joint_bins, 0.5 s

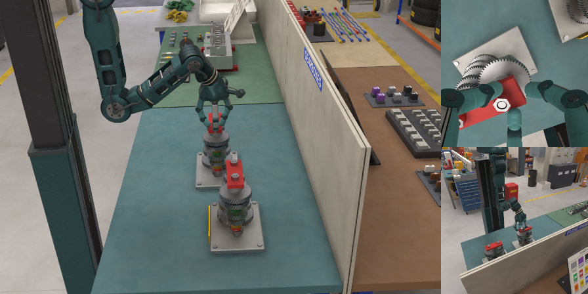R joints 8 -6 133 21 -93 154, 372 -1 221, 0 0 -100, -90 -43 0, 32, tips 0 -25 153, 20 12 153, -21 12 152. Torso joints 829. Base. Camera 200 -1336 914, 12 86 -50, 99 -16 -4

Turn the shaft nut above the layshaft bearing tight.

108 138 117 116 134 143 54 128 128 128 128 128 128 128 128 128 128 128 128 128
